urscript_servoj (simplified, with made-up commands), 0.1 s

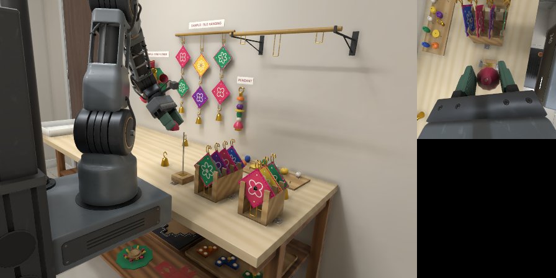R joints -43 9 124 139 -71 135, 368 123 216, 25 -63 -74, -94 -34 -2, 45. Torso joints 448. Base. Camera -228 -604 410, 71 66 -25, 69 -72 5
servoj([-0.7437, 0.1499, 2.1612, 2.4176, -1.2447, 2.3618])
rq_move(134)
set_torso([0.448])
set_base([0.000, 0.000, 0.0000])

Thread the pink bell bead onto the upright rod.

servoj([-0.6925, 0.1446, 2.1611, 2.3941, -1.2233, 2.3282])
rq_move(161)
set_base([0.000, 0.000, 0.0007])
